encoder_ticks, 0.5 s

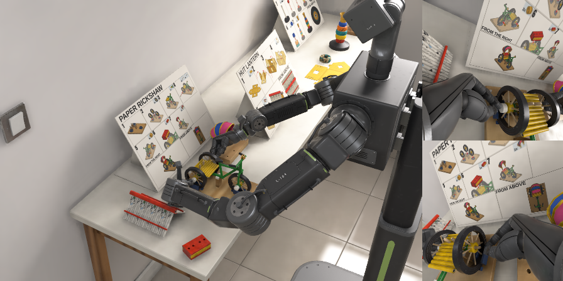R joints 38 29 -67 82 58 -18 73, 544 16 834, -6 89 -44, 97 -5 -24, 0, tips 13 34 105, 14 44 106, 5 37 62, -8 34 55, -18 33 50. L joints 37 43 -52 69 107 -48 30, 549 179 834, -24 -89 -39, -85 0 53, 0, tips 8 -38 102, 17 -38 104, 5 -37 59, -9 -34 52, -18 -33 47. Torso joints 760. Base. Camera -133 1268 1984, 39 -70 -60, -88 -48 0
2477,2380,1291,2983,2706,1838,2873,0,13,34,105,14,44,106,5,37,62,-8,34,55,-18,33,50,2473,2535,1454,2832,3271,1499,2389,0,8,-38,102,17,-38,104,5,-37,59,-9,-34,52,-18,-33,47,760,0,0,2048

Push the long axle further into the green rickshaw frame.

2472,2369,1299,2981,2688,1831,2883,0,13,38,103,15,37,104,5,37,59,-8,34,53,-18,33,48,2473,2534,1453,2834,3269,1501,2392,0,10,-39,102,18,-41,105,5,-37,58,-9,-34,51,-17,-33,47,760,0,0,2048
